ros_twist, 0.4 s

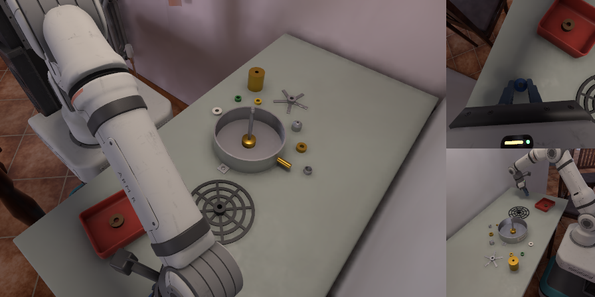R 563 -195 42, -37 -21 -91, -48 88 0, 27. Camera 719 -205 604, -40 47 -79, 75 66 1

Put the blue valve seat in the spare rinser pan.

twist: {linear: {x: -0.038, y: 0.135, z: 0.167}, angular: {x: 0.00, y: -0.01, z: -0.02}}
gripper: {position: 0.021}
